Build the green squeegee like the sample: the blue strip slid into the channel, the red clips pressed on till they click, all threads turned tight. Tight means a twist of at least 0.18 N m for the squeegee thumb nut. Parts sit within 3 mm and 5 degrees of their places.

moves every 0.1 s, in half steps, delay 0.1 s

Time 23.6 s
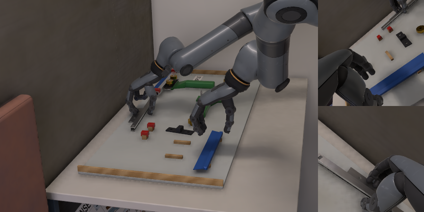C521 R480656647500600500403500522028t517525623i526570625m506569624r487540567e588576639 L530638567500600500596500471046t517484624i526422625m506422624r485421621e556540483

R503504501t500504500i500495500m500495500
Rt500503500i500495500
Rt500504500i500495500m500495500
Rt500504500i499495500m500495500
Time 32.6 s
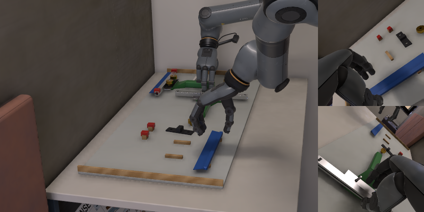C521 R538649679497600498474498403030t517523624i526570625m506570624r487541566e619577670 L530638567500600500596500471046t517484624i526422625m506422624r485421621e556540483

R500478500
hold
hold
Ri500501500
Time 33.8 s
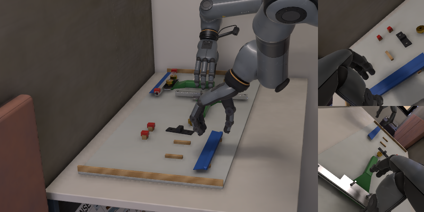C521 R538645679497600498474497403096t516488622i529606623m506606625r483598622e619576671 L530638567500600500596500471046t517484624i526422625m506422624r485421621e556540483

R501500497500506500500t500503501i499492502m500496500r500498499
R499500488500524500500t500509502i499486502m500490500r501489500
R500500478499544498500t500511502i499485501m500488500e554476526
R500498471499558498500t500511501i499489500m500489500r501489500e563468527
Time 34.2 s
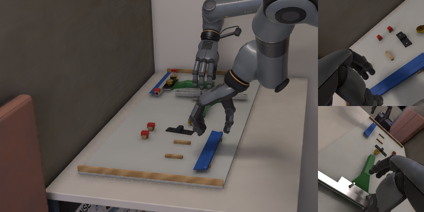C521 R537645677497600499457498410084t516495624i528593625m506598625r483595621e626574674 L530638567500600500596500471046t517484624i526422625m506422624r485421621e556540483

R497498468499566498500t500511500i499490500m500488500r501489500e565466521
R497500468499568498500t500509500i499489500m500488500r501489500e559464515
R497500468500566500500t500510500i499489500m500488500r501489500e546462510
R497500471500560500500t500510500i500496500m500489500r500495500e534460503
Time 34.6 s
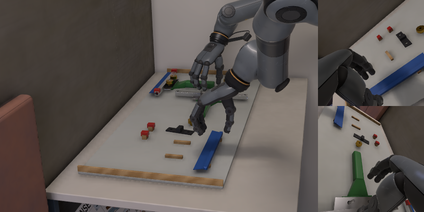C521 R537645670498600500419499441059t517507624i527580625m506584625r484582621e638566677 L530638567500600500596500471046t517484624i526422625m506422624r485421621e556540483

R498500472499556498500t500509500i500497500m500495500r500495500e523470501
R499498474499552498500t500498500i500498500m500499500e514476500
R499500474499550498500t500503499i500494499m500498499e513490501
R496500473497548499500t500501500i500499500m500498500e512512504
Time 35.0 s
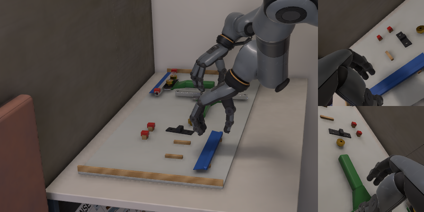C521 R537645664500600501403500478049t517512624i526576625m506579625r485577621e642561677 L530638567500600500596500471046t517484624i526422625m506422624r485421621e556540483

R498502472499556498500t500504500e511532505
R497502471500562500500t500505500i500499500m500498500e499540503
R496506476501552502500t500502500i500501500m500500499e491532501
R494514485501536502500m500501500e486522500
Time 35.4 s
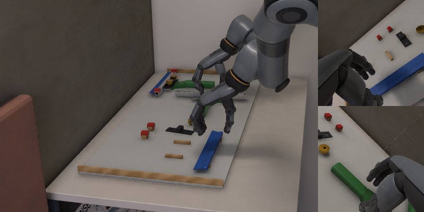C521 R536646658500600501402500519042t517517624i526575625m506576624r485577621e642567678 L530638567500600500596500471046t517484624i526422625m506422624r485421621e556540483

R497514492498518501500m500501500e493516500
R499506498
hold
R500498500500500500500
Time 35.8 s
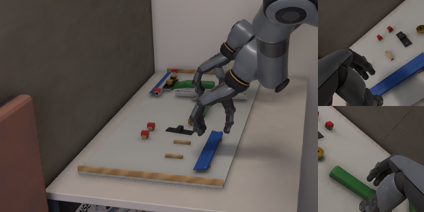C521 R536648657500600500404500527044t517517624i526577625m506577624r485577621e641570678 L530638567500600500596500471046t517484624i526422625m506422624r485421621e556540483

hold
R489510491
R476520483501502497500
R476528483501504497500
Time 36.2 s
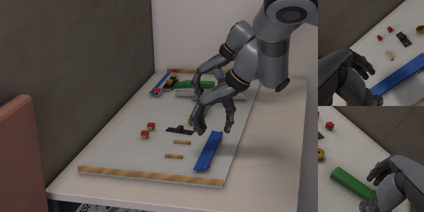C521 R533650655500600500404500527044t517517624i526577625m506577624r485577621e638572677 L530638567500600500596500471046t517484624i526422625m506422624r485421621e556540483

R484528487
R494530495
R499526498
R502518499
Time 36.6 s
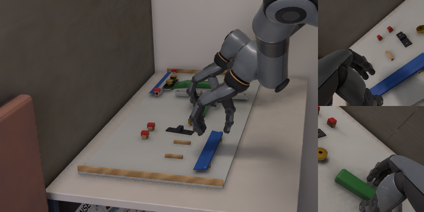C521 R531656653501600500404501528044t517517624i526577625m506577624r485577621e634576676 L530638567500600500596500471046t517484624i526422625m506422624r485421621e556540483

hold
hold
Rt500502500i500498500m500499500r500498500
R500500500t500506500i499495500m500495500r500494500
Ri499495500
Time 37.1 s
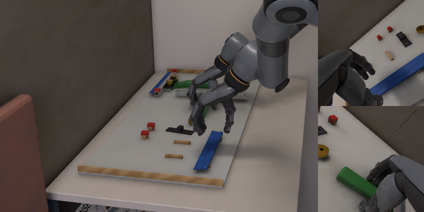C521 R531657653501600500404501528042t517517624i526576625m506577624r485576621e634577676 L530638567500600500596500471046t517484624i526422625m506422624r485421621e556540483

Rt500505500i499494500m500495500r501494500
Rt500505500i499494500m500495500r501494500
Rt500505500i499494500m500495500r501494500
Rt500505500i499494500m500495500r501494500
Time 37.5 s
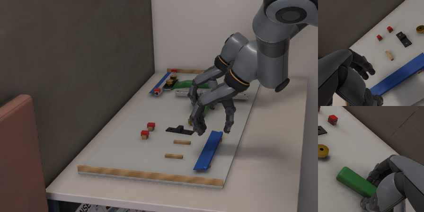C521 R531657653501600500404501528029t517524624i525568625m506570624r486568621e634577676 L530638567500600500596500471046t517484624i526422625m506422624r485421621e556540483

Rt500500499i499494499m500495500r500499499
Ri500499499m500495500
Rt500501499m500495500
Rt502520496i499491498m500497499r500498500
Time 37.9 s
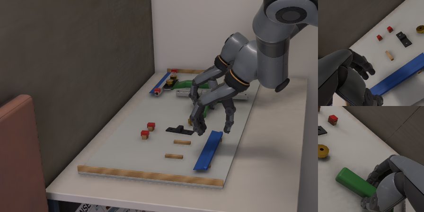C521 R531657653501600500404501528026t516523624i525565624m506565625r486567621e634577676 L530638567500600500596500471046t517484624i526422625m506422624r485421621e556540483

Rt505540485i498479493m500492496r500496499
Rt508554470i497469486m500486493r501493498
Ri497468485m500484493r501492498
Ri497467484m500483492
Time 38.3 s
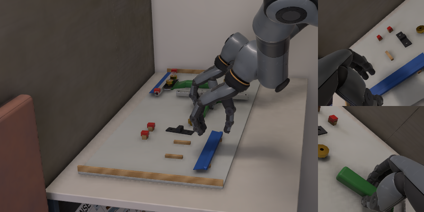C521 R531657653501600500404501528021t516527623i525565625m506565625r486566621e634577676 L530638567500600500596500471046t517484624i526422625m506422624r485421621e556540483

hold
hold
R500482500
R500462500
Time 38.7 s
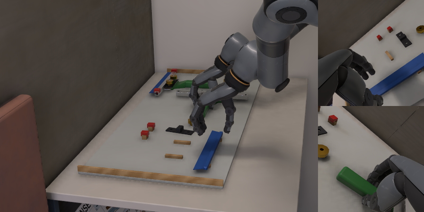C521 R531657653501600500404501528021t516527623i525565625m506565625r486566621e634577676 L530638567500600500596500471046t517484624i526422625m506422624r485421621e556540483

R502446499500492500500r501491497
R504444495500482500500
R506462488500464500500
R510486486500446500500e510472500
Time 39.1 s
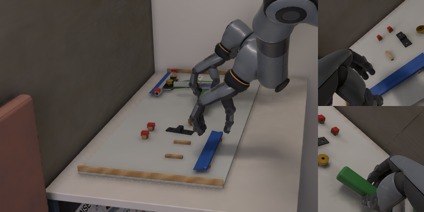C521 R532646652501600500401501514021t516527623i525565625m506565625r486566621e638570677 L530638567500600500596500471046t517484624i526422625m506422624r485421621e556540483

R511496485500438500500e504472499
R511498485500436500500e499472498
R511498485500436500500
R511498485500436500500
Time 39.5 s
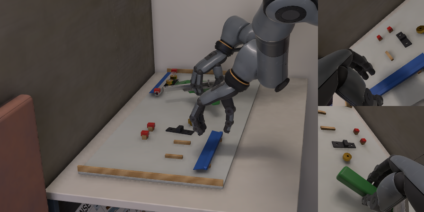C521 R534646649501600500406501466021t516527623i525565625m506565625r486566621e637564677 L530638567500600500596500471046t517484624i526422625m506422624r485421621e556540483

R512500482502436499500
R510498483502436499500
R510498483500436500500
R512498482498438501500
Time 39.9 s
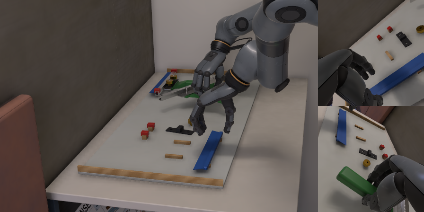C521 R537645646501600500432501426021t516528623i525565625m506565625r486566621e633567676 L530638567500600500596500471046t517484624i526422625m506422624r485421621e556540483

R510502486500452500500
R506506491500468500500
R504506495500482500500
hold
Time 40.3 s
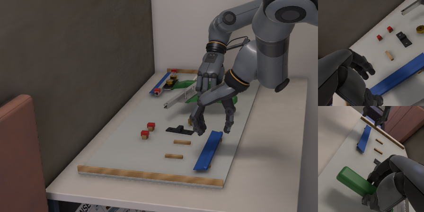C521 R538647643501600500455500411021t516528623i525565625m506565625r486566621e629571675 L530638567500600500596500471046t517484624i526422625m506422624r485421621e556540483

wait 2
Lt500501500i500499500m500501500
R500498500 Lt500507501i501492501m500509497r500506498
Lt500517501i502483501m500525481r502523487
Lt500524499i502477499m500532462r502535468
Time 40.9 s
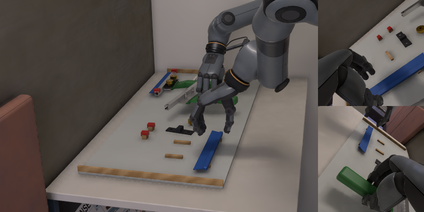C521 R538647643501600500455500411021t516528623i525565625m506565625r486566621e629571675 L530638567500600500596500471049t517488624i527417626m506427623r485425620e556540483

Lt500522497i502481497m500523457r502530454
Lm500510470r501516463
Lm500502489
Li500499500m500500496r500501493
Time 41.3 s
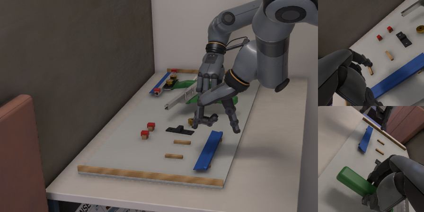C521 R538647643501600500455500411021t516528623i525565625m506565625r486566621e629571675 L530638567500600500596500471070t517512622i529395624m506456578r487460574e556540483

Lm500500498r500500495
L500512500t500495502i499511502
L499536498t500489502i499514501
L501550497r500500499
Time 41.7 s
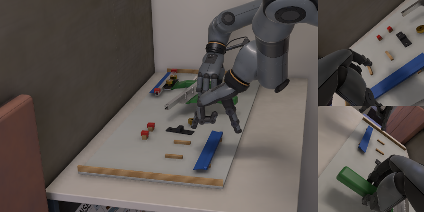C521 R538647643501600500455500411021t516528623i525565625m506565625r486566621e629571675 L530639567500600500596500471069t517512622i529397624m506456575r487460568e556541484

L501548497t500489500i499510494
L499534498502500499500t500490496i499512488
L500516500t500489491i499512485
Lt500488485i500504493
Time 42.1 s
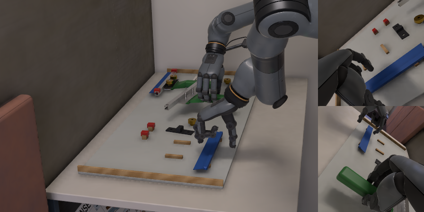C521 R538647643502600500455501411021t516528623i525565625m506565625r486566621e629571675 L530649567500600500596500471045t517498623i527415620m506456575r487460567e553548485

Lt500491488i500501496
Lt500495500i500505498m500500499r500500499
Lt500501500i500502497
L497506507t500497499i500503500
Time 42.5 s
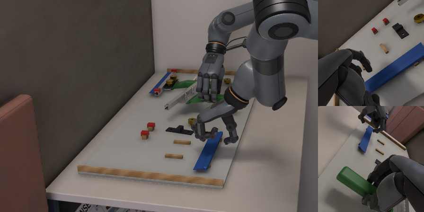C521 R538647643501600500455500411021t516528623i525565625m506565625r486566621e629571675 L530649567500600500596500471029t517485612i527423610m506456575r487460567e553548485

Rt509550471i497466483 L490516521500502500500t501487493i499509497m500500497r500500498
L488524528t500499496i500499500m500500501r500500501e490516538
Re497492499 L489528527t500503498m500500501r500500501
L491530518
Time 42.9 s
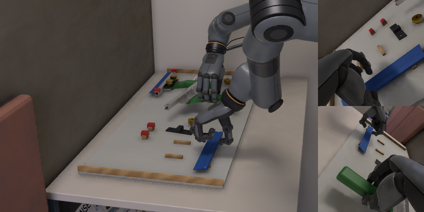C521 R538647643502600500455500411021t517527623i525565625m506565625r486565621e629571675 L528653571500600500595500470021t518480608i526427608m506456574r487460566e551551492

L496528508
L500524500
L502518499
L500512500
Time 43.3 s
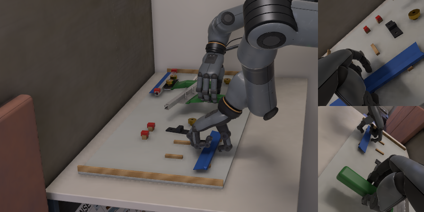C521 R538647643501600500455500411021t517527623i525565625m506565625r486565621e629570675 L527659573500600500596500470028t517485608i527423609m506456575r487460567e549555494

hold
L502502499
Li500499500
hold
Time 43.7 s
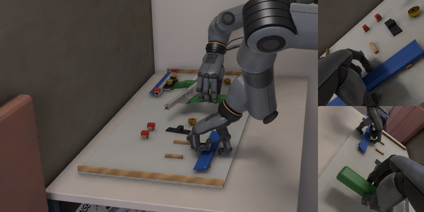C521 R538647643501600500455500411021t517527623i525565625m506565625r486565621e629570675 L527660573500600500595500470029t517485608i527423609m506456575r487460567e549556494

L500496500
L500488500
L500484500t500495500i500504500
Li500505500
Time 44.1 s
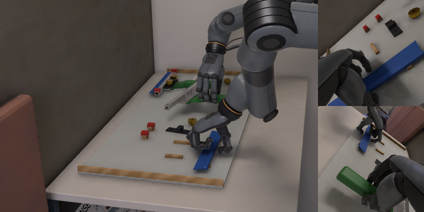C521 R538647643502600500455500411021t517527623i525565625m506565625r486565621e629570675 L527658573500600500595500470028t517484608i527423609m506456575r487460567e549555493

hold
Lt500497500i500505500
Lt500498500i500505500
Lt500498500i500505500
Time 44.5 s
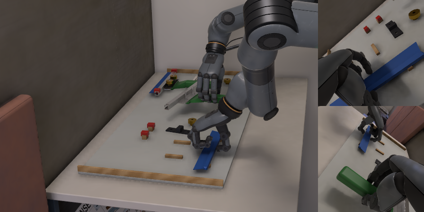C521 R538647643501600500455500411021t517527623i525565625m506565625r486565621e629570675 L527658573500600500595500470019t518479608i526430609m506456575r487460567e550555493

Lt500498500i500505500
Lt500501500i500500501
Lt500499499i500501499m500500499r500500499
Lt500497499i500502499m500500497r500500497
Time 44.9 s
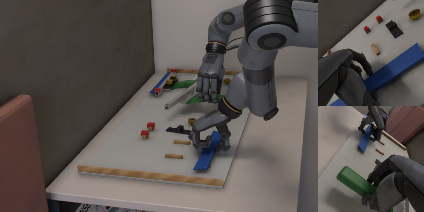C521 R538647643501600500455500411021t517527623i525565625m506565625r486565621e629570675 L527658573500600500596500470019t517479608i526432609m506456575r487460567e550555493

hold
Lt500496499i500504499m500500497r500500497
Lm500500497r500500497
Lm500500497r500500497
